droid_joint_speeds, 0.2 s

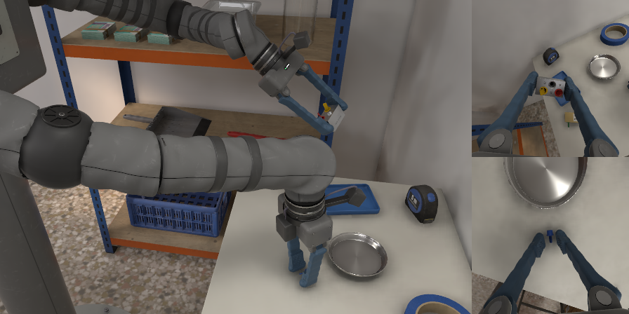R joints 73 -3 -90 32 -124 84 -28, 684 -16 16, 7 5 -100, 64 -77 0, 22. L joints 54 46 -57 107 49 -79 48, 695 237 207, 79 -4 -61, -33 -87 -38, 49. Camera 696 -534 614, -21 80 -56, 97 26 0

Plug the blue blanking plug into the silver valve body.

[0.00, 0.00, -0.01, 0.03, -0.01, 0.00, 0.03, 0.82, 0.00, 0.00, 0.00, 0.00, 0.00, 0.00, 0.00, 0.69]
